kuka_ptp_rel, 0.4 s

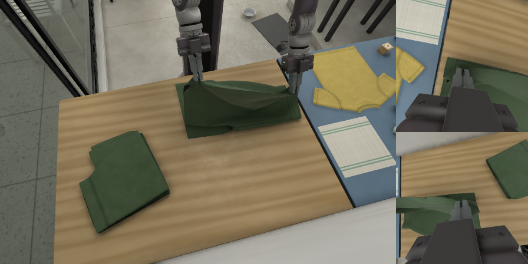R joints -3 -12 95 59 -36 2 38, 517 -173 261, 59 0 -81, 0 -100 0, 5. L joints -2 44 40 76 6 -10 -4, 573 178 155, 50 0 -86, 0 -100 0, 5. Torso joints 868. Base. Camera 996 -284 841, -44 10 -89, 24 97 -1

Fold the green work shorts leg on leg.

R: PTP_REL {A1 0.00, A2 0.75, A3 -0.55, A4 -0.46, A5 0.07, A6 0.09, A7 -0.11}
R: GRIP(7.0)
L: PTP_REL {A1 0.08, A2 -0.02, A3 -0.04, A4 -0.22, A5 -0.57, A6 0.09, A7 0.51}
L: GRIP(4.4)
